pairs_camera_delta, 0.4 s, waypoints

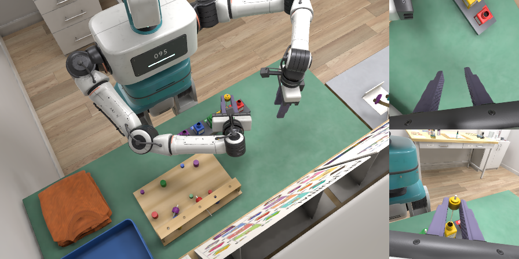R 122 -112 1197, -2 -62 79, 100 -4 -1, 23. L 302 -75 1144, 3 47 88, -3 -88 47, 45. Base. Camera 1178, -3 -47 -88

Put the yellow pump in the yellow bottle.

R: position x=+1 y=+14 z=+28 rotation rx=-0.5 ry=+0.1 rz=+0.0 grip=-23 | L: position x=+0 y=+0 z=+0 | base forward=+0 left=+0 turn_left=+0.0
